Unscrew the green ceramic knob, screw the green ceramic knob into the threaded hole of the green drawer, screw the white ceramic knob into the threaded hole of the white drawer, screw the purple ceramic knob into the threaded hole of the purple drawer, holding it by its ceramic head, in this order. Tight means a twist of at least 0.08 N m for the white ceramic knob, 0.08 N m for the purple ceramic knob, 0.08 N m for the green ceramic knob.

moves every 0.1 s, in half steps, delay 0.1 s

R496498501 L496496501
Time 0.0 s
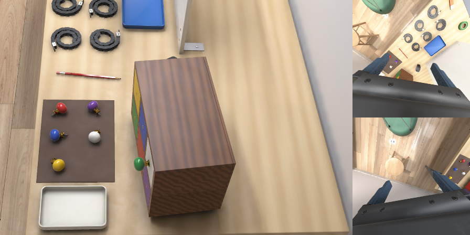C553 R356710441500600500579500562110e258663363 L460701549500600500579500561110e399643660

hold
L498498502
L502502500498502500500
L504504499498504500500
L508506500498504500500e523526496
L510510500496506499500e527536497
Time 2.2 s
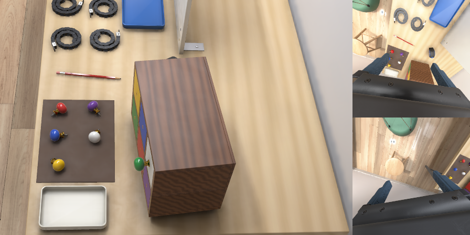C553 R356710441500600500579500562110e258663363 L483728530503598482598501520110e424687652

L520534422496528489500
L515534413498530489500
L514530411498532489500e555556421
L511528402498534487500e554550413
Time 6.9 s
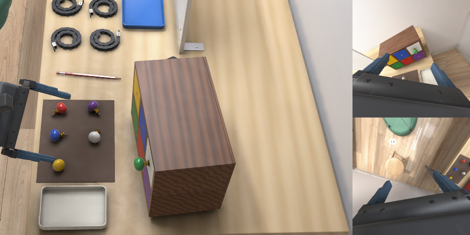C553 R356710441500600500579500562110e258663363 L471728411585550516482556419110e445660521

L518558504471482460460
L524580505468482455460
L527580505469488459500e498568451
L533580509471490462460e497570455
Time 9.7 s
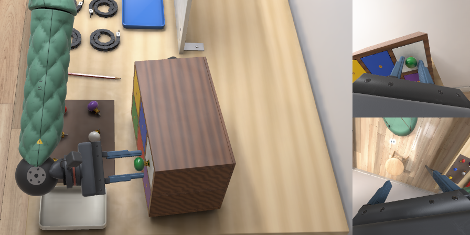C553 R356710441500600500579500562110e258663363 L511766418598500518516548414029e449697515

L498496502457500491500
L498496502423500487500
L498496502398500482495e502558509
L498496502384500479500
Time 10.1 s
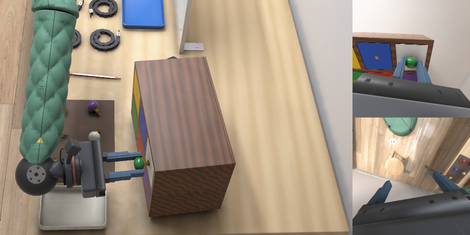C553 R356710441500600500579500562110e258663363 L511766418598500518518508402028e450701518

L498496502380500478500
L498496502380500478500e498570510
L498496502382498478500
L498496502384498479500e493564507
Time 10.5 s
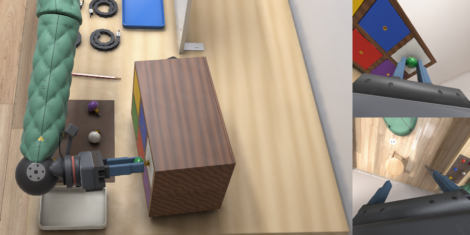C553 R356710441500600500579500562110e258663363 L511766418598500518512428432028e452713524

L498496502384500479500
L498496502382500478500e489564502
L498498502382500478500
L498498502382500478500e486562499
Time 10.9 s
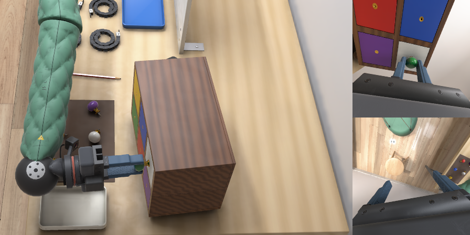C553 R356710441500600500579500562110e258663363 L511766418598500518496402521028e451728529

L498498502382500478500
L498498502382500480500e482562496
L498498502382500478500
L498498502382500478500e479560494
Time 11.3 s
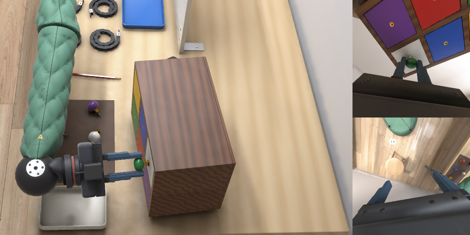C553 R356710441500600500579500562110e258662363 L511766418598500518484454587028e448739532

L498498502382500478500
L498498502382500478500e477556491
L498498502398500482510
L498498502478500496508
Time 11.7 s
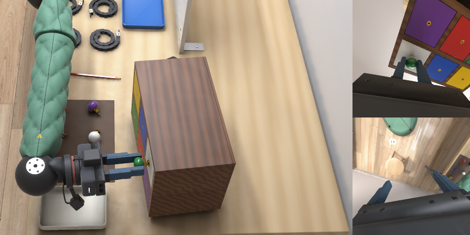C553 R356710441500600500579500562110e258663363 L511766418598500518483535592028e445750533

L498498502565500513500e504478482
L498498500608500520500
L498494500618500522500e511450474
L496494499618500524500
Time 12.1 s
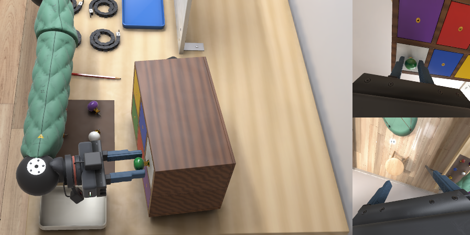C553 R356710441500600500579500562110e258663363 L512767418598500518482472594036e448742533

L496492499616500523500e507452473
L496496499616500521500e506452471
L498494502620500522500
L498496502618500522500e503452466
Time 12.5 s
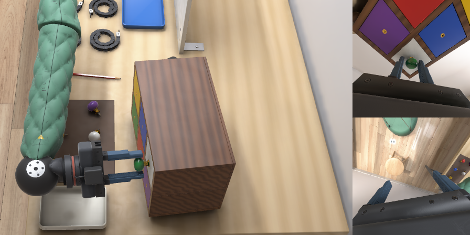C553 R356710441500600500579500562110e258663363 L511766418598500518493408539036e450730530

L498496502618500522500
L498494502616498521500
L496496499616498523500e496456460
L496494499618500524500
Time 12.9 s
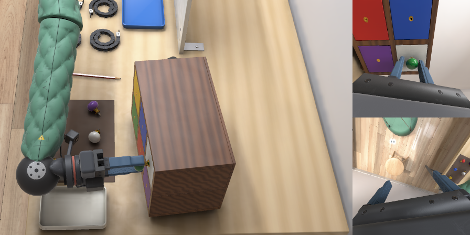C553 R356710441500600500579500562110e258663363 L512766418598500518508411454036e452718526

L496494499614500521500e492454458
L498496502616500521500
L498494502620500522500
L496496501616498521500e486460456
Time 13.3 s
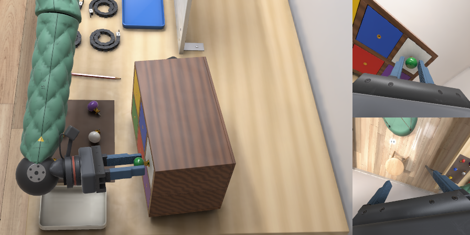C553 R356710441500600500579500562110e258662363 L512766418598500518517479404036e451707521

L496494499610498520500
L498494500588500518500e486470456
L498494502559500512489
L498496502512500502500
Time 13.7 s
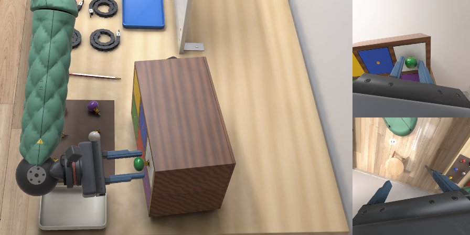C553 R356710441500600500579500562110e258662363 L512766418598500518516544411036e449697516

L496500501466500495500
L498496502425500487500
L498496502396500481500e502558509
L498496502384500479500
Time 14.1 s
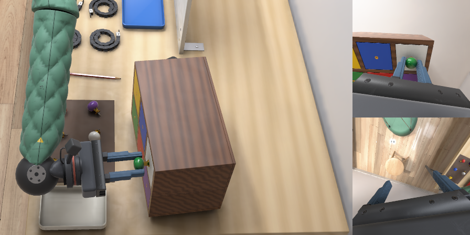C553 R356710441500600500579500562110e258662363 L511766418598500518518497402029e451704520

L496496501382500478500
L498496502384500479500e497568505
L498496502382498478500
L498498502382500478500
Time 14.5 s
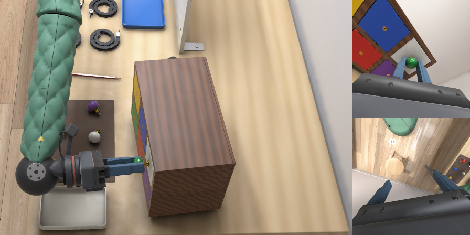C553 R356710441500600500579500562110e258662363 L511766418598500518511422439029e451716525

L498498502380500478500e491568502
L498498502384500481500
L498498502380500480500e488564498
L498498502384500479500
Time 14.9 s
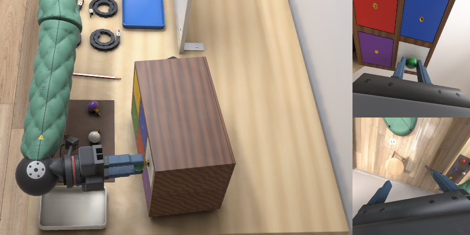C553 R356710441500600500579500562110e258663363 L511766418598500518498401511029e451725528

L498498502384500479500e484562497
L498498502382500478500
L498498502382500478500e480562496
L498498502380500478500
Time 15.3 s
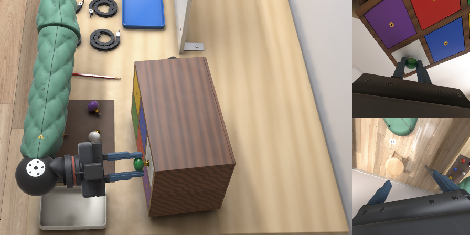C553 R356710441500600500579500562110e258663363 L511766418598500518484455588029e448739532

L498498502384500479500e479556494
L498498502382500478500
L498498502392500480500
L498498502429500488500e482538488
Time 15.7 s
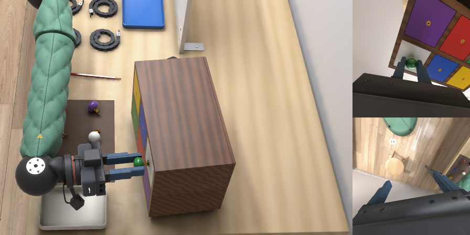C553 R356710441500600500579500562110e258663363 L511766418598500518483538591029e445751533

L498498502475500495500
hold
hold
L498498502549500510510
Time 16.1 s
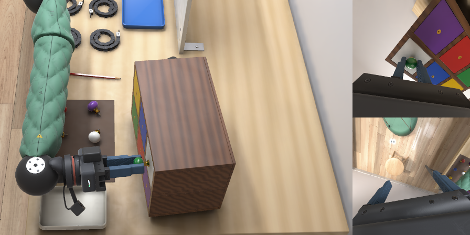C553 R356710441500600500579500562110e258663363 L511766418598500518484548586029e444752534

L498498502596500517507e510460480
L498496502616500521500
L498492500618500522500e511450474
L496494499618500524500e509452473
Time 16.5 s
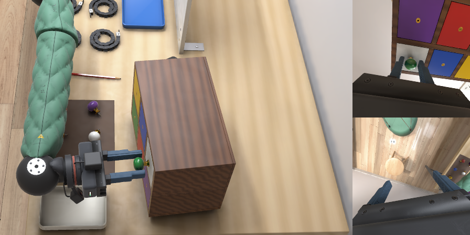C553 R356710441500600500579500562110e258663363 L512766418598500518483471594036e448742533

L496492499616500523500
L496494499618500522500e506452471
L498496502618500522500
L498494502618498522500e502448468
